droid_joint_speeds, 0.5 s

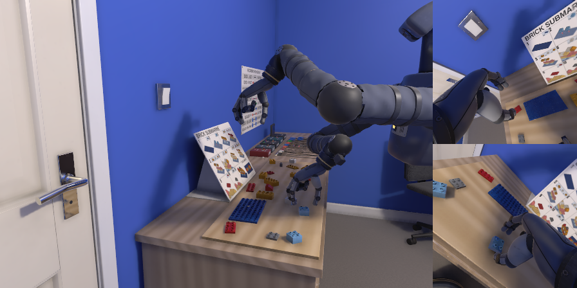R joints 56 11 -86 115 20 -104 90, 412 52 57, 0 0 -100, 100 1 0, 51, tips 15 14 124, 24 80 125, 6 80 125, -10 40 66, -21 39 59. L joints 92 27 -67 96 60 -98 61, 591 82 335, 0 0 -100, -100 0 0, 51, tips 15 -14 124, 24 -80 126, 7 -81 125, -9 -40 66, -22 -39 59. Torso joints 666. Base. Camera 496 1068 440, 21 -96 -18, -98 -21 -1

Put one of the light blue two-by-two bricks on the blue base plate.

[-0.07, 0.06, -0.13, -0.08, -0.11, 0.20, 0.01, 0.46, 0.000, 0.000, 0.000, 0.000, 0.000, 0.000, 0.000, 0.000, 0.000, 0.000, 0.000, 0.000, 0.000, 0.000, 0.000, 0.00, 0.00, 0.00, 0.00, 0.00, 0.00, 0.00, 0.46, 0.000, 0.000, 0.000, 0.000, 0.000, 0.000, 0.000, 0.000, 0.000, 0.000, 0.000, 0.000, 0.000, 0.000, 0.000, 0.001, 0.000, 0.000, 0.000]
